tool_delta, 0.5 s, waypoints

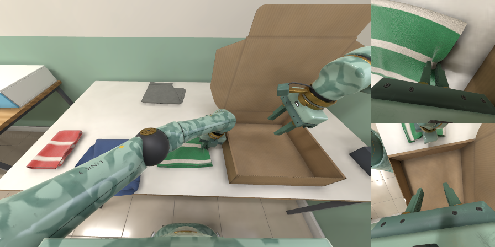R 312 326 280, -14 98 16, 0 -16 99, 50. L 95 549 322, -23 97 0, 97 23 0, 12. Base. Head 0 49. Camera 566, 0 75 66, 100 0 0

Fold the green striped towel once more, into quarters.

R500500500 L500486484497500500494 B500500500
